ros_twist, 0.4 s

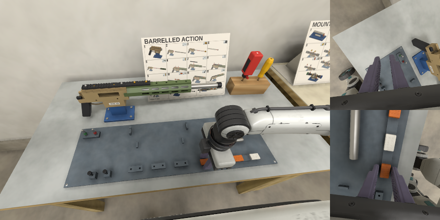R 306 -175 826, 0 0 -100, -100 -1 0, 30. L 352 400 1064, 31 0 -95, 89 -34 29, 22. Base. Head -6 51. Camera 146 -8 1344, 63 -7 -78, -10 -99 0

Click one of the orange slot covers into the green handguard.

right_twist: {linear: {x: 0.000, y: 0.000, z: 0.012}, angular: {x: 0.00, y: 0.00, z: 0.00}}
right_gripper: {position: 0.000}
left_twist: {linear: {x: 0.000, y: 0.000, z: 0.000}, angular: {x: 0.00, y: 0.00, z: 0.00}}
left_gripper: {position: 0.022}
cmd_vel: {linear: {x: 0.000, y: 0.000}, angular: {z: 0.000}}
head: {pan: 0.00, tilt: 0.00}
